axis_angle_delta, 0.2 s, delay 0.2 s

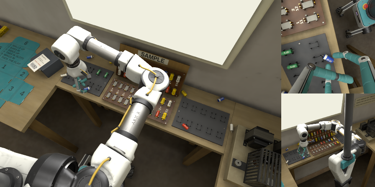R 488 69 42, 0 0 -100, -58 81 0, 49, tips 0 53 154, 17 10 200, -17 10 200. Base. Camera 95 -334 873, 45 13 -88, 24 -97 -2

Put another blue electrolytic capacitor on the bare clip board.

position: 0.7 0.5 -1.1; rotation: 0.40 -0.05 -0.91 0.6; gripper: 4.9; thumb: 0.0 0.0 0.0; index: 0.0 0.0 0.0; middle: 0.0 0.0 0.1
base: 0.0 0.0 0.0
